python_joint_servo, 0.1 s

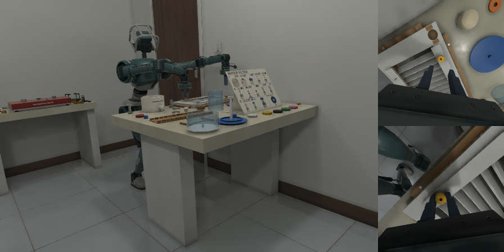R joints 96 -15 -101 85 -83 78 138, 319 163 794, 0 0 -100, 63 78 0, 25. L joints 100 44 -96 56 95 -95 -126, 580 385 892, 0 0 -100, 67 -74 0, 36. Torso joints 262. Base. Camera 1826 -1471 1055, -66 72 -22, 75 66 -6
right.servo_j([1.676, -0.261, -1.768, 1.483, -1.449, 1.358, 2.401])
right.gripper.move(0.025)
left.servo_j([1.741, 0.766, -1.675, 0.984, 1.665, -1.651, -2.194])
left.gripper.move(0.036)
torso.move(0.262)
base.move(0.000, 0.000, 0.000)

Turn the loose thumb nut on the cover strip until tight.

right.servo_j([1.686, -0.268, -1.780, 1.480, -1.436, 1.345, 2.742])
right.gripper.move(0.035)
